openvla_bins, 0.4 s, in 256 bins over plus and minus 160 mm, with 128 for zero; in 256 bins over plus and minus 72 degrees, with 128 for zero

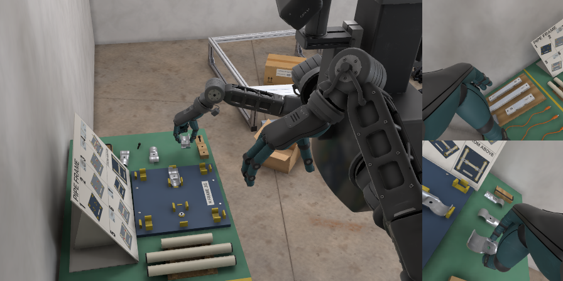R -94 -3 1772, -2 81 58, -100 2 -6, 15, tips 15 26 124, 16 67 125, 6 45 64, -10 42 56. L 124 52 889, -3 82 58, 99 -7 15, 96, tips 15 12 123, 21 -106 124, 4 -106 125, -13 -107 122. Base. Camera 1848, 2 -82 -58

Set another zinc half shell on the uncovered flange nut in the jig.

128 167 68 128 125 126 1 128 128 128 128 128 128 128 128 128 128 128 128 128 128 128 128 128 128 255 128 128 128 128 128 128 128 128 128 128 128 128 128 128 128
